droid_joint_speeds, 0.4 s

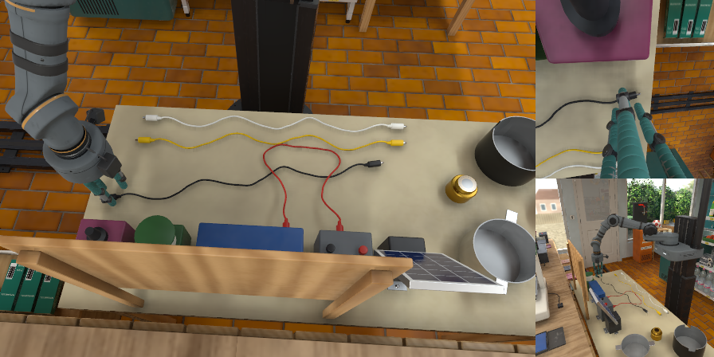R joints 21 1 67 80 -13 36 -78, 608 -233 31, 1 -4 -100, 75 -66 3, 36. Torso joints 869. Base. Camera 866 170 776, -43 -9 -90, -20 98 0

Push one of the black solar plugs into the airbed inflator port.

[0.00, 0.00, 0.10, -0.07, 0.01, -0.03, 0.03, 1.00, 0.000, 0.000, 0.000, 0.000]
